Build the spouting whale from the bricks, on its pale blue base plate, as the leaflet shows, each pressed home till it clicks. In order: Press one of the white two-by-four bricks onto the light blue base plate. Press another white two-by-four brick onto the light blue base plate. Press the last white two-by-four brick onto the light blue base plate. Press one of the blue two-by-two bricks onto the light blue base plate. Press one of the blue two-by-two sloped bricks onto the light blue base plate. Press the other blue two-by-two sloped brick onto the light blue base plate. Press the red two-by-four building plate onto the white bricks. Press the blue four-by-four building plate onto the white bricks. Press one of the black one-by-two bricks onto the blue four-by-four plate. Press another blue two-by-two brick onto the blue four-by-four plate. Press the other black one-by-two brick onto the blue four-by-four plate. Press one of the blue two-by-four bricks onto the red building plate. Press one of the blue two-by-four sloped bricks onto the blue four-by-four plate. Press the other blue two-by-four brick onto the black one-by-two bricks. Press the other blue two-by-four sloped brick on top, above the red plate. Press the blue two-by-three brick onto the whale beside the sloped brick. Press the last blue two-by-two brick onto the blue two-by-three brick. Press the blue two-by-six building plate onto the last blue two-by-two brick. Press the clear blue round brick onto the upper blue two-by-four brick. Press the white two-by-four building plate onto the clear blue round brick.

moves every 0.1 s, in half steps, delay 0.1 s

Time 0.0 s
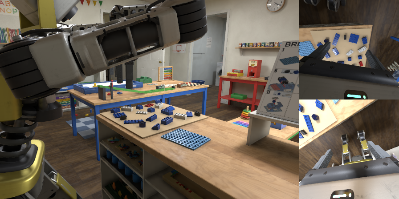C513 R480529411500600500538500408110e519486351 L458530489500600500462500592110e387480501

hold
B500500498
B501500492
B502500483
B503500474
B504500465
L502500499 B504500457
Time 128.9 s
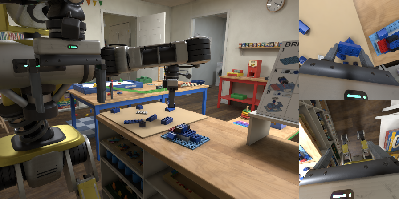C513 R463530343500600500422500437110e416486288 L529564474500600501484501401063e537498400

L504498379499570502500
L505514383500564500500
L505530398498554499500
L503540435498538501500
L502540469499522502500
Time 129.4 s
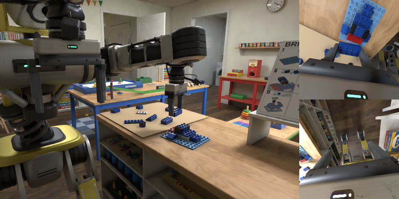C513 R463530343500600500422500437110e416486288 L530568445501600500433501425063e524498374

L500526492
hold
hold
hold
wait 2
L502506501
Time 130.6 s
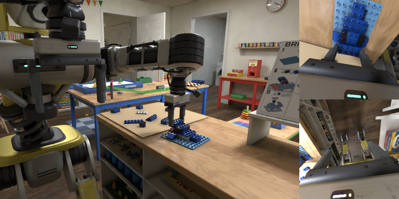C513 R463530343500600500422500437110e416486288 L531577443500600500428500430063e525503374

L501508496
L499506498
L497504497
L497504497
L499510498
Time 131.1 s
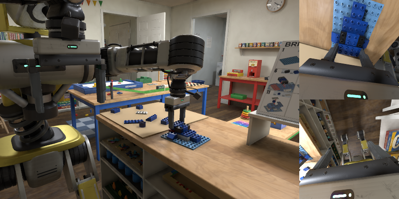C513 R463530343500600500422500437110e416486288 L531578442500600500428500430063e525503373

L500514500
L502524501
L502532501
L500530500
L502532501
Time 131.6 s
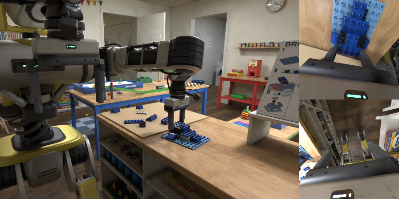C513 R462530342500600500423501437110e416486288 L531579442500600500429500430063e525504374

hold
L502532501500500500500
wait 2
L502518501
L500504500
L500502500
L502500501500500500510
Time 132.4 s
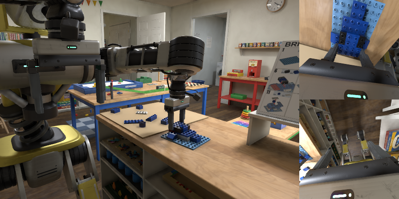C513 R463530343500600500422500437110e416486288 L531579442500600500429500430063e525504373

L501500502500500500508
hold
L500500500
L500496500
L500472500
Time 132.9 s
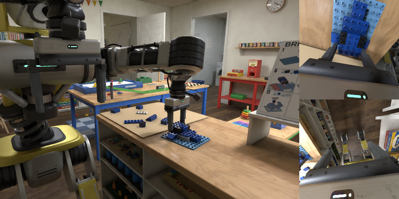C513 R463529343500600500422500437110e416486288 L531579443500600500429500430071e525504374

L499446504
L500434529500498500500
L501440563500496500511
L503462596499494502500
L503484619499494502500
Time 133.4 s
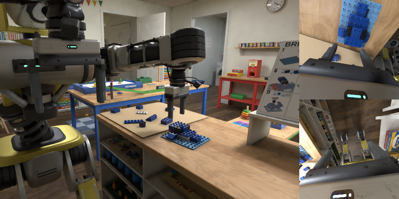C513 R463529343500600500422500437110e416486288 L531566452501600500430501429082e531497384

L502500629500492500500
L502506629500492500500
L502508629501492498500
L504508630502492499500
L504508630502490499500
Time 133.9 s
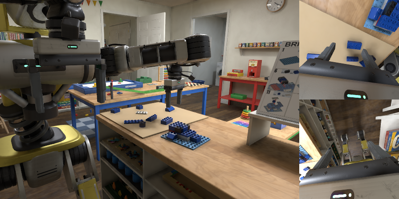C513 R463530343500600500423500437110e416486288 L532566486500600499435499424082e540500419

L504508630502490501500
L504512630501492498500
L504518628501492498500
L504532615502494499500
L505546595502494499500
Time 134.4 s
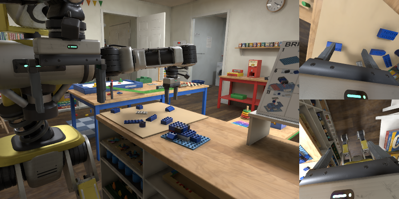C513 R463529343500600500423500437110e416486288 L532569520499600499442499419082e533507452

L507550558
L505544526
L505526505
hold
hold
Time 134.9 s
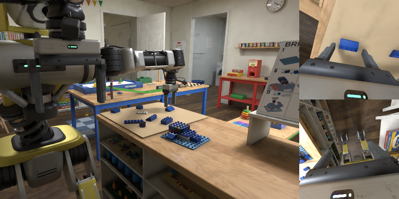C513 R463530343500600500422500437110e416486288 L533579531500600500443500418082e528509460

L502500501
hold
L500502500
L500514500
L500528500500498500500
L500528500
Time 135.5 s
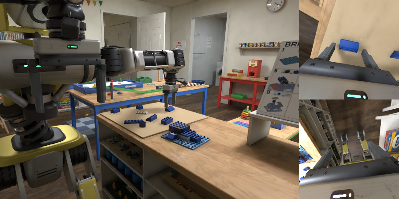C513 R463530343500600500422500437110e416486288 L533581531500600500443500418082e528510461

L502520501
L500512500
hold
L500502500
L500500500500500500460
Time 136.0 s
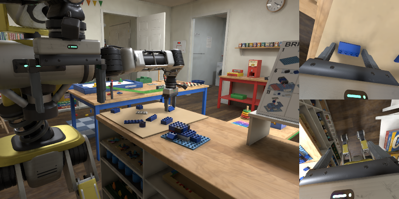C513 R463530343500600500423500437110e416486288 L533585531500600500444500417082e527510462

L500500500500500500460
L500500500500500500460
L500500500500500500490
L500500500500500500490
L500500500500500500490
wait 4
L500472500
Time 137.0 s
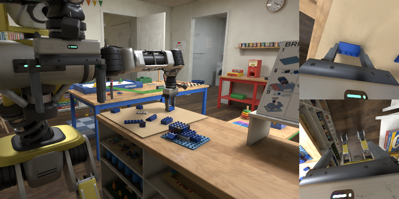C513 R463530343500600500422500437110e416486288 L533585531500600500444500417062e527510462

L499442496
L503428474500502500500
L506428448500504500500
L509444413500506500500
L510466387e543468387
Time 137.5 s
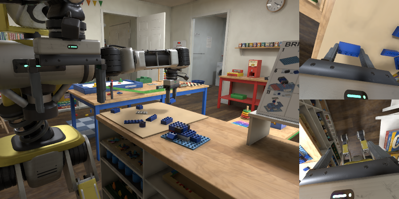C513 R463530343500600500423500437110e416486288 L534569520501600501442501419062e535506448

L512482375498506501500
L512490373498508501500
L510494372499508502500
L511494370499508502500
L511494370498508501500
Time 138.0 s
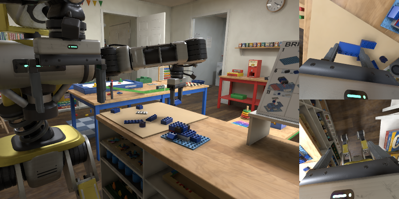C513 R463530343500600500422500437110e416486288 L537565487501600501437502422062e540500415

L510494372498508501500
L510494372498506501500
L513494371499506502500
L513496371499508502500
L512502373499508502500
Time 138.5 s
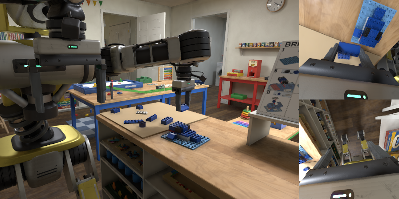C513 R463530343500600500422500437110e416486288 L540563452501600501432501427062e529498381

L509518384498506501500
L508532403498504501500
L506540439
L504540472
L500526492
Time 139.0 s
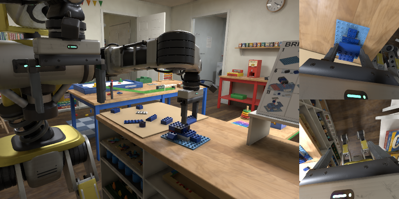C513 R463530343500600500423500437110e416486288 L542571431500600500429500429062e517502365

hold
hold
hold
L502506499
L501512496
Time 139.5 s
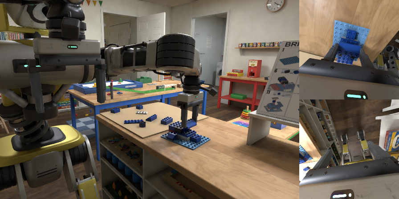C513 R463530343500600500423500437110e416486288 L542573431500600500429500429062e517503365

L501520496
L501524498
L499522502
L497514503
L499508504
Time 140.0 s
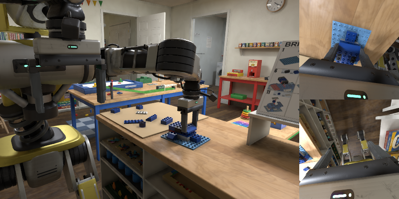C513 R463530343500600500422500437110e416486288 L542578431500600500429500429062e518506365

L501506504
L503504503e505496505
L503502503
L502508501
L498514499
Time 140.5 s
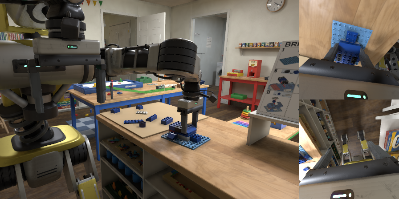C513 R463530343500600500422500437110e416486288 L542578431500600500429500429062e518506366

L499524498
L499532498
L499532498
L499534498
hold
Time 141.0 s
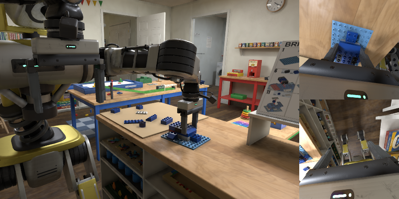C513 R462530343500600500423501437110e416486288 L542579431501600500429501429063e519506366

hold
L499518498
L499504498
L499500498
L498500499499502502510
L498500499500502500508
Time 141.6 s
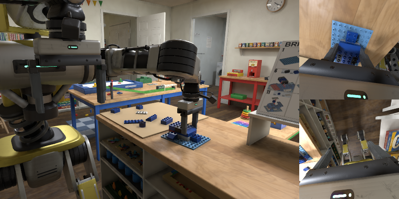C513 R463530343500600500422500437110e416486288 L542579431501600500429500429064e518506366

hold
hold
L500494500
L499468502
L498440508500498500500
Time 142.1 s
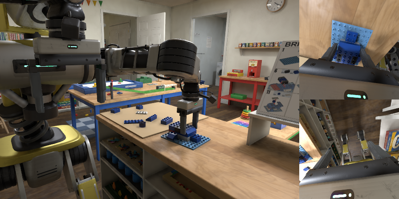C513 R463529343500600500422500437110e416486288 L542577431501600500429500430071e518505365

L486430536500496500500
L470438571499494502511
L458460600499490502500
L451482617500488500500
L447502626500488500500e568492621
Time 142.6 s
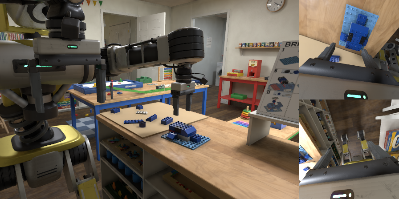C513 R463530343500600500423500437110e416486288 L534563451500600500434500425082e529498380

L449516625500488500500
L456544608502490501500
L465566584502492501500
L480568549502494501500
L493554519
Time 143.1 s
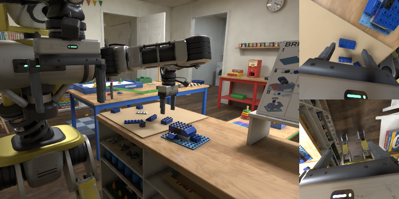C513 R463529343500600500423500437110e416486288 L523575476500600499441499419082e539501409

L499530502
hold
hold
L502500499500498500500
hold
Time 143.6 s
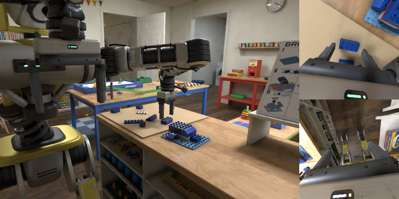C513 R463530343500600500422500437110e416486288 L523579477500600500441500419082e540503410

hold
L500514500
L502528499500498500500
L502530501
L500522500
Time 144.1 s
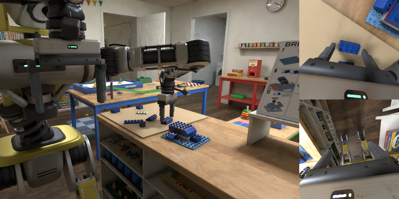C513 R463530343500600500423500437110e416486288 L524583476500600500442500418082e540504411

L500512500
hold
L500502500
L500500500500500500460
L500500500500500500460
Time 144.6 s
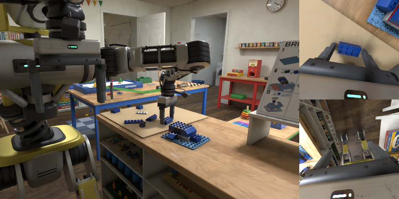C513 R463530343500600500423500437110e416486288 L524585477500600500442500418077e540504411

L500500500500500500460
L500502500500500500490
L500500500500500500490
L500500500500500500490
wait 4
L500470500
L501438498
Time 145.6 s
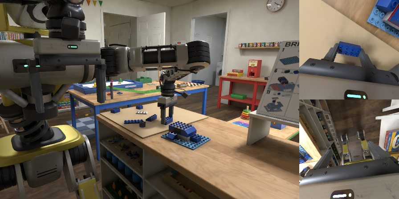C513 R463530343500600500422500437110e416486288 L524585476500600500442500418062e540504411

L502414492500502500500
L506406479500504500500
L520424443500508500500
L532450407500510500500
L538476384500512500500
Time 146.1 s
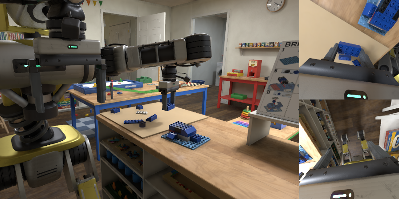C513 R463530343500600500423500437110e416486288 L527564468501600500439501421062e535498394

L540498378499514502500
L538520386498514501500
L531534403498512499500
L519542437
L510540470500504500500
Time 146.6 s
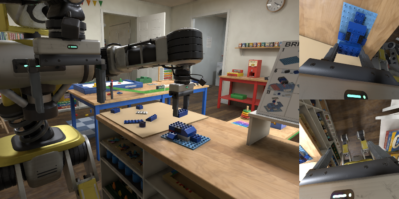C513 R463530343500600500422500437110e416486288 L536567439500600500430500428062e521501369

L505526491
hold
hold
hold
hold
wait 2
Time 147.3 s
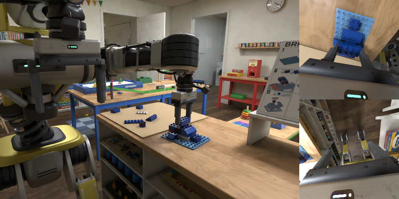C513 R463530343500600500422500437110e416486288 L537571437500600500429500429062e520503368

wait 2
L501506502
L501512502
L500512500
L497508495
hold
L497502497
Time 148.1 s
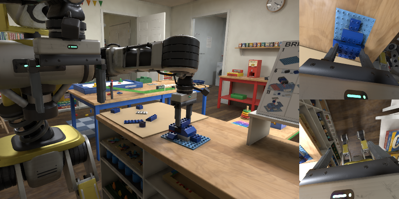C513 R463529343500600500422500437110e416486288 L536573437500600500429500429062e520504368

L499502502500502500500
L503502505
L504502501
L501502496
L499508496
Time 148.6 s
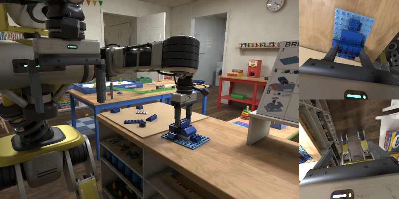C513 R463530343500600500423500437110e416486288 L537574437500600500429500430062e520504368

L498514499
L499524502
L499532502
L500532500
L500532500
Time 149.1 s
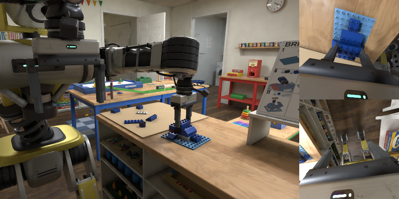C513 R462530342500600500422501437110e416486288 L537575437501600500429501430063e521504368

hold
hold
L500516500
L500504500
L500500500
L499500502499500502510
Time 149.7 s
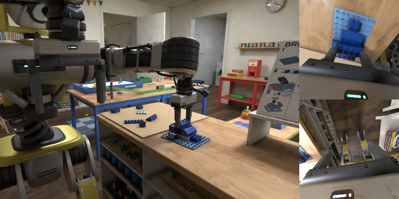C513 R463530343500600500422500437110e416486288 L537575437501600500429500430063e520504368

L499498502499500502508
hold
L500500500
L500496500
L500474500
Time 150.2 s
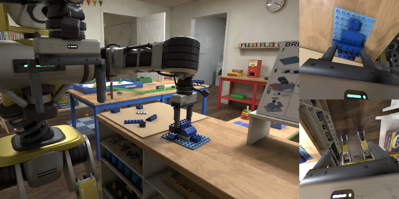C513 R463529343500600500422500437110e416486288 L536574437500600500429500430071e521504368

L499448504501498498500
L491436525500496500500
L486438552500494500507
L479456585500492500500
L469476606500490500500
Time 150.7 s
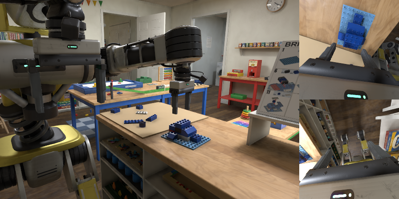C513 R463530343500600500423500437110e416486288 L534560448501600500432500427078e526497376

L460490615500488500500e558484612
L451496611500486500500
L434502602500486500500
L421510592502486501500
L418526581502488501500
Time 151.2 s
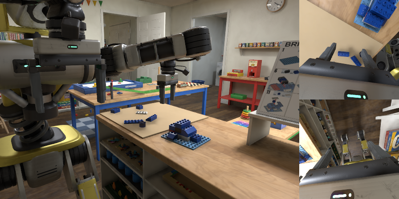C513 R463530343500600500423500437110e416486288 L518559476500600500441500419078e538495407

L420544571502488501500
L440568554500490500500
L461580535500492500500
L481570516502494501500
L495550505
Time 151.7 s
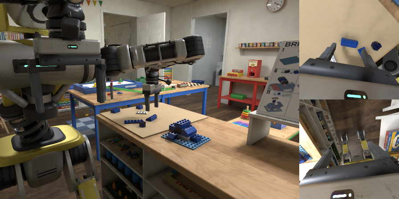C513 R463529343500600500423500437110e416486288 L504576489500600499448500414078e539499429

L500524500
hold
L501500498
hold
hold
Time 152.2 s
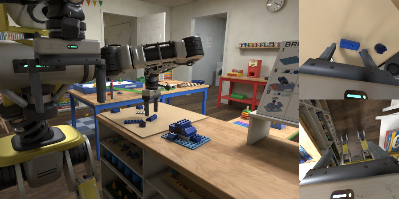C513 R463530343500600500422500437110e416486288 L504579488500600500449500414078e539499430

hold
L500514500
L500528500
L500530500
L500522500
L500512500
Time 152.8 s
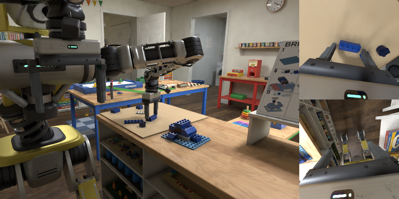C513 R463530343500600500423500437110e416486288 L504584488500600500449500414078e539500432

L500504500
hold
L500500500500500500460
L500500500500500500460
L500500500500500500460
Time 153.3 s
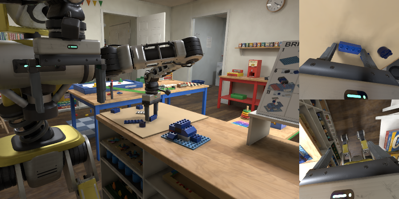C513 R463530343500600500423500437110e416486288 L504585488500600500449500414062e539500432

L500500500500500500490
L500500500500500500490
L500500500500500500490
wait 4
L500470500
L502438499
L513406489500504500500
L527392476498510499500
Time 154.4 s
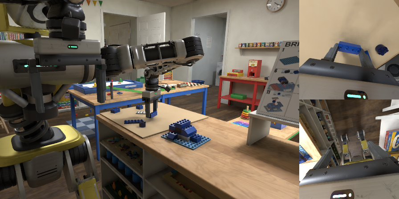C513 R463530343500600500422500437110e416486288 L505576488500600500448500414062e539498427

L555406457498512499500
L577432438499514502500
L590460423499514502500
L584482413500516500500
L559500398498516499500
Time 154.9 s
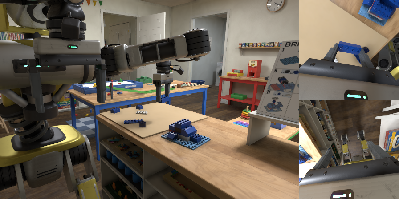C513 R463530343500600500422500437110e416486288 L523557473500600500438500421062e536495399

L536508383498514499500
L522522384501512498500
L516536398500510500500
L510544434498508499500
L504542470
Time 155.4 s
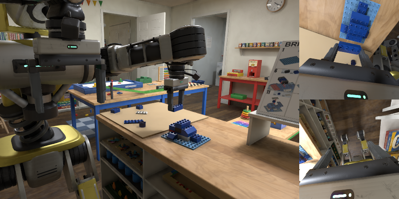C513 R463530343500600500422500437110e416486288 L531563445500600501429500429062e524499373

L502526492
hold
hold
hold
L499504502
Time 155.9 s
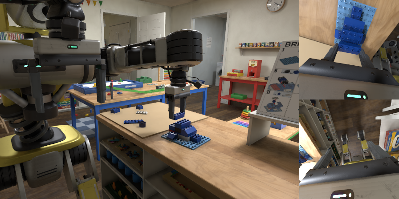C513 R463530343500600500423500437110e416486288 L531567443500600500429500430062e523500372

L499512504
L499520504
L502524501
L502522499
L503514497
